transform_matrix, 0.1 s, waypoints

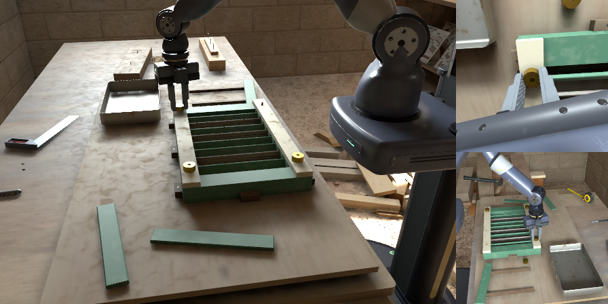R 547 -210 97, -1 0 -100, -97 -25 1, 23. Base. Camera 564 835 520, -13 -87 -48, -99 15 0
matrix: 0.250 -0.968 -0.009 0.547 -0.968 -0.250 0.001 -0.210 -0.003 0.008 -1.000 0.097; gripper: 0.023
base: 0.000 0.000 0.000

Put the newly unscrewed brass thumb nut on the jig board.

matrix: 0.574 -0.819 -0.009 0.547 -0.819 -0.574 -0.002 -0.210 -0.004 0.009 -1.000 0.096; gripper: 0.000
base: 0.000 0.000 0.001
